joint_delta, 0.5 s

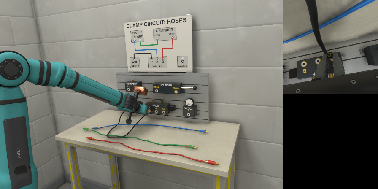R joints 2 0 122 80 16 -90, 775 40 63, 80 25 -54, -30 95 0, 12. Camera -77 -859 500, 66 71 -25, 72 -69 -7

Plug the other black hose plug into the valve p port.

R500505498523503473488
